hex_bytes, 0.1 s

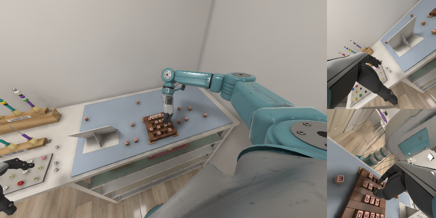R 11 462 385, -20 98 -2, 3 -1 -100, 13, tips 15 27 125, 16 66 126, 7 44 71. L -421 392 74, 0 100 0, 40 0 -92, 96, tips 15 12 123, 21 -106 124, 4 -106 125. Base. Head -35 45. Camera 552, 0 71 71, 100 0 0

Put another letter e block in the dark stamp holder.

8D676B7DF84786F9EFDE1800800800800800800800800800800800800800800800000800800800800800800800800800800800800800800
